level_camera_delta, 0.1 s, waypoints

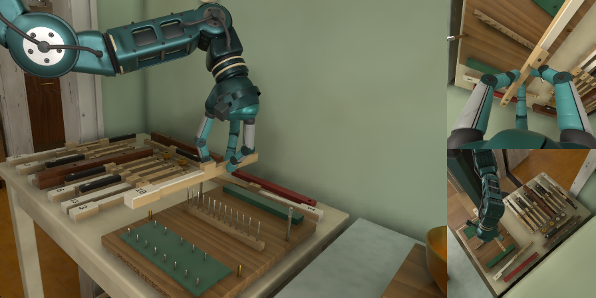R 19 234 590, -5 100 3, -73 -5 68, 24, tips 0 -11 152, 22 12 153, -22 12 153. Base. Camera 358, 2 33 94, 100 -6 0

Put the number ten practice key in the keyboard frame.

R533501470497500495485t500515491i497499499m503499499 B500500500
